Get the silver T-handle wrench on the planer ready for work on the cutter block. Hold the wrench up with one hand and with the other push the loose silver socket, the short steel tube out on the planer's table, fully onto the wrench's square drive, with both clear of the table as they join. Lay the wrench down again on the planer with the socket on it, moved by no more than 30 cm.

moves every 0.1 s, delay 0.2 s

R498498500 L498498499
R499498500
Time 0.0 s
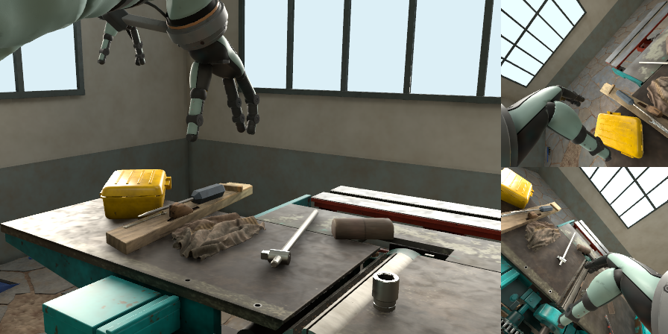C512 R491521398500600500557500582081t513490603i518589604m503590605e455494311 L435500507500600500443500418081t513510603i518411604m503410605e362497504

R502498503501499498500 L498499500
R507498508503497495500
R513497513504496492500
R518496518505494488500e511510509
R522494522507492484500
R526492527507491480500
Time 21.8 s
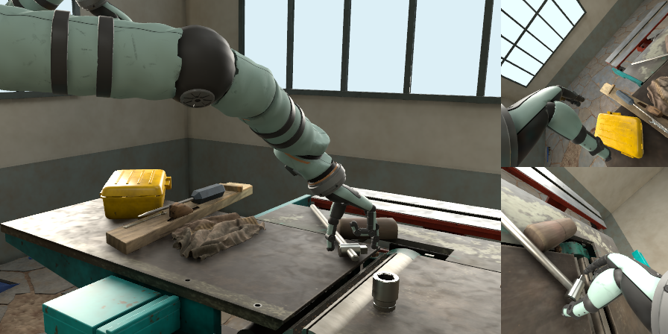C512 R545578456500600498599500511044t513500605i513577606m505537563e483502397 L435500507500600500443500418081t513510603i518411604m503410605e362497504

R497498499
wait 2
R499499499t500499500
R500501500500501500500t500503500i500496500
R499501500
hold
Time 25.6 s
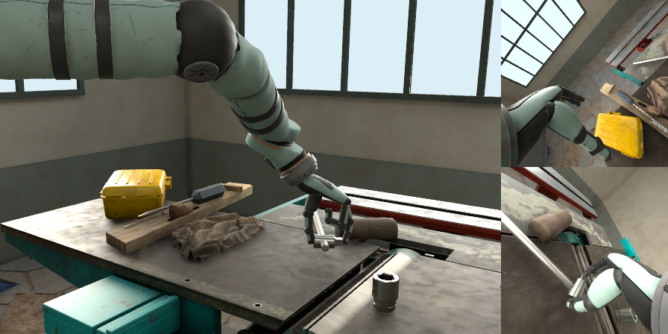C512 R532574452500600492600500494029t513510605i513566605m505538553e484494395 L435500507500600500443500418081t513510603i518411604m503410605e362497504

R472497487500510500500
R473498487500509501500
R473499486500509501500
R473500485500509500500
R475500485500508500500
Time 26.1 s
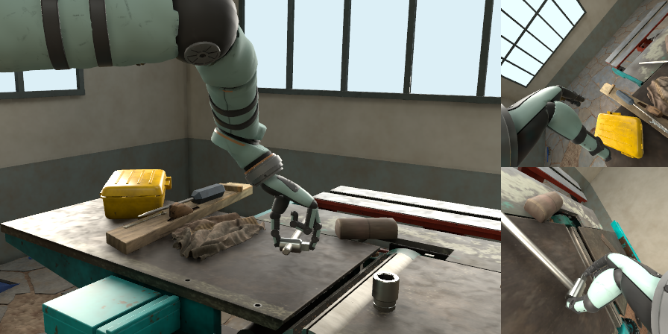C512 R519573446499600492597500477029t513510605i513566605m505538553e484489391 L435500507500600500443500418081t513510603i518411604m503410605e362497504

R478500487501506500500
R482500490501505500500
R488500492
R493499495500502501500
hold
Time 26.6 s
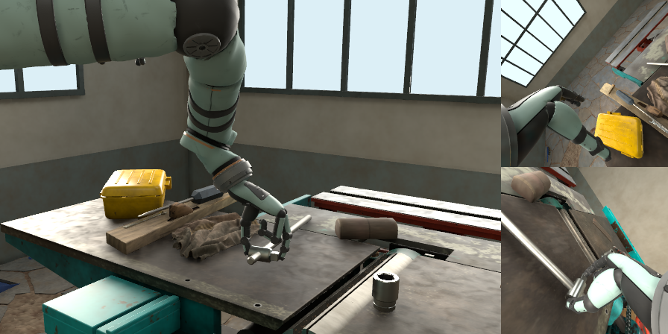C512 R506575439498600494593500463029t513510605i513566605m505538553e485488388 L435500507500600500443500418081t513510603i518411604m503410605e362497504

hold
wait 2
R498498500
R498499500
R499501500501500499500
R499502500502500499500
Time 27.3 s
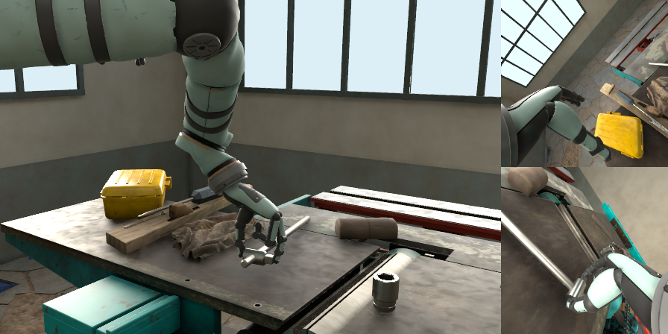C512 R504575437497600494592501461029t513510605i513566605m505538553e485488388 L435500507500600500443500418081t513510603i518411604m503410605e362497504

R498503499502500499500
R498502499502500499500
R498501500502500499500
R499500500501500499500
R499499500
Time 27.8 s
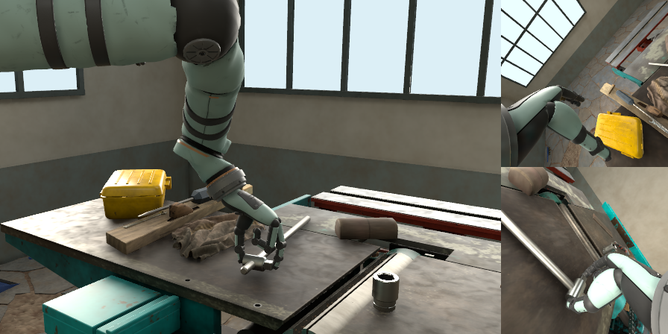C512 R504578437498600497592500461029t513510605i513566605m505538553e485489387 L435500507500600500443500418081t513510603i518411604m503410605e362497504

R499499500t500512498i501488498
Rt500504500i500496500
Rt500499500i500501500
Rt500499500i500501500
Rt500498500i500502500
Rt500498500i500502500
Rt500495500i500506500m500500501
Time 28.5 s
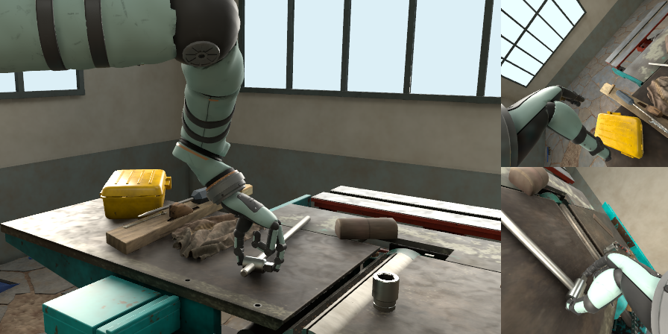C512 R504579438499600498592500461033t513508605i512568606m505538553e485490388 L435500507500600500443500418081t513510603i518411604m503410605e362497504

Rt500492500i500509500m500499505
Rt500494500m500498506
Rt500497500m500499506
R499497499m500500505
R499494499
R498491500
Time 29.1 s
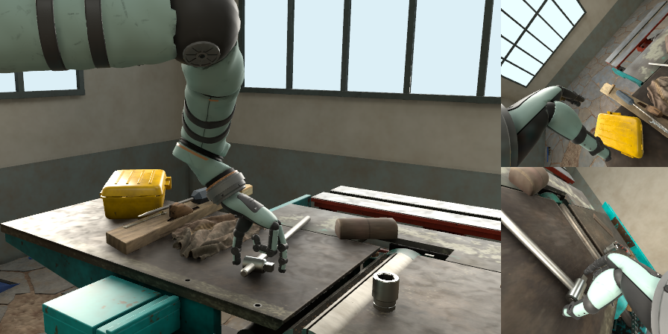C512 R504579438499600498592500461044t513501605i512577606m505536560e485490388 L435500507500600500443500418081t513510603i518411604m503410605e362497504

R498486500
R499482500500501500500
R499481500500505500500
R499484500500511500500
R499488500500518500500
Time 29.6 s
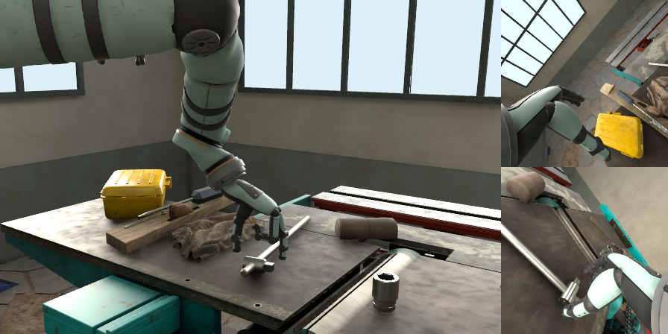C512 R504573438499600498592500460044t513501605i512578606m505537562e485487386 L435500507500600500443500418081t513510603i518411604m503410605e362497504

R499491500500524500500
R499492500500527499500
R499493500499527499500
R499493500500527500500
R499493500500527500500
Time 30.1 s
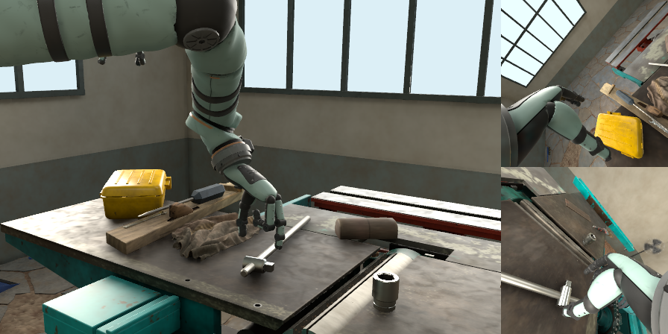C512 R504568438499600499572500430044t513501605i512578606m505537562e484486391 L435500507500600500443500418081t513510603i518411604m503410605e362497504

R499493499500528500500
R499493499500528500500
R499493500500527500500
R499493500500527499500
R499494499500527499500
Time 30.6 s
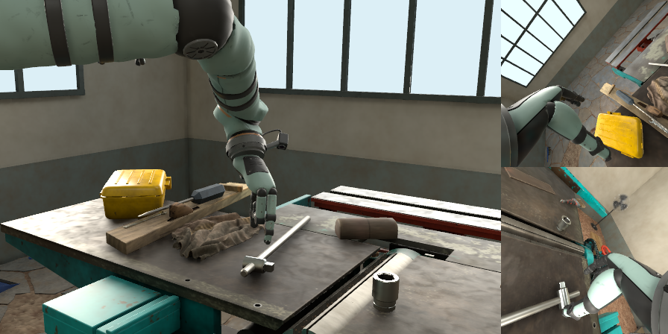C512 R504565438498600500521500402044t513501605i512578606m505537562e483488397 L435500507500600500443500418081t513510603i518411604m503410605e362497504

R499494499500527500500
R499493499500528500500
R498493499500528500500
R498493499500527500500
R499493499500527500500
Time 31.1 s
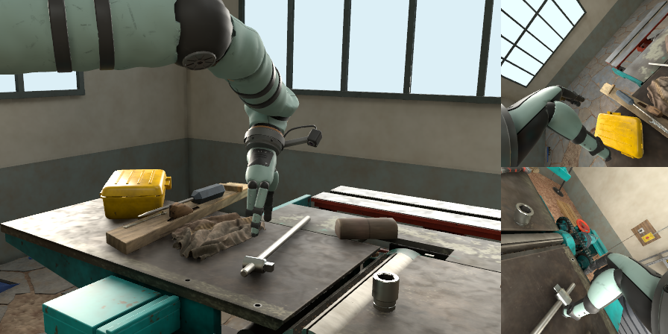C512 R505562438498600500468500405044t513501605i512578606m505537562e483491399 L435500507500600500443500418081t513510603i518411604m503410605e362497504

R499493499500527500500
R499494499500527500500
R498495499500528500500
R498496499500528500500
R498497499500527499500
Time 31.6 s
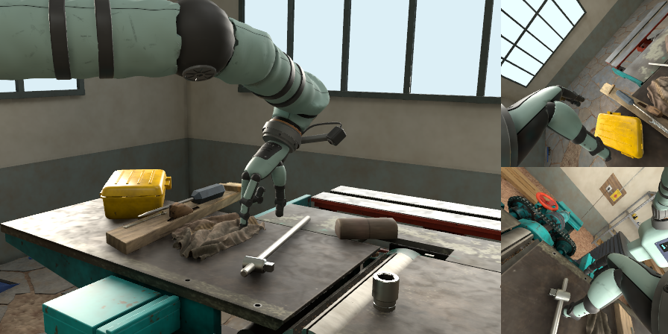C512 R505559438499600501424499435044t513501605i512578606m505537562e483494398 L435500507500600500443500418081t513510603i518411604m503410605e362497504

R498498499501527499500
R498498499501528500500
R498498499501528500500
R498498499500527500500
R498498499500527500500
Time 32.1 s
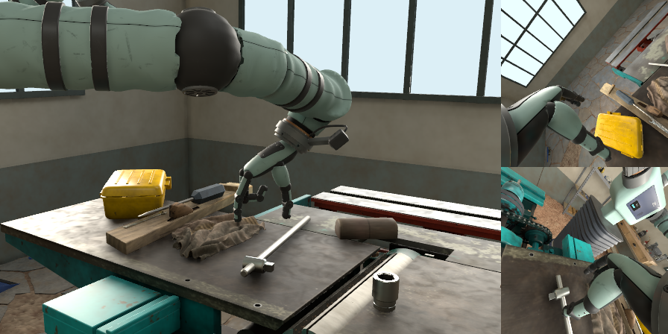C512 R505559438500600501403500477044t513501605i512578606m505537562e485498389 L435500507500600500443500418081t513510603i518411604m503410605e362497504

R498499499501527500500
R498498499501525500500
R498498500501518500500
R498499500500512500500
R498499499500506500500
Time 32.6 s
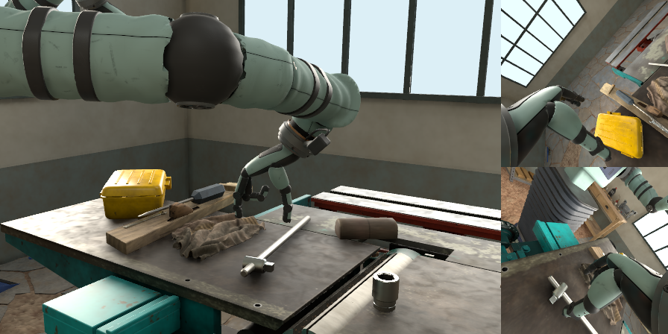C512 R505559438501600501405501531044t513501605i512578606m505537562e486501376 L435500507500600500443500418081t513510603i518411604m503410605e362497504

hold
hold
R498504500
R497510500499500500500
R495518500499500501500
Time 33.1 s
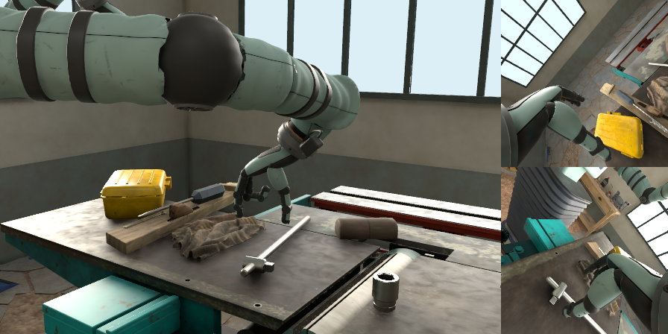C512 R505559438501600501408500538044t513501605i512578606m505537562e486501373 L435500507500600500443500418081t513510603i518411604m503410605e362497504

R495524501498500501500
R496524501
R496521500
R497517499
R498513499
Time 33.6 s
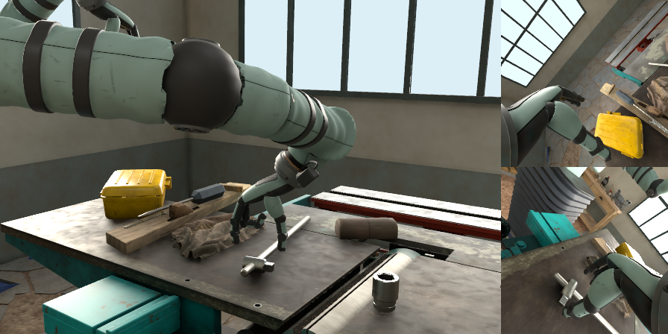C512 R503571438499600499408500538044t513501605i512578606m505537562e486507376 L435500507500600500443500418081t513510603i518411604m503410605e362497504

R498508500500500500500
R498504499
R498501499
hold
hold
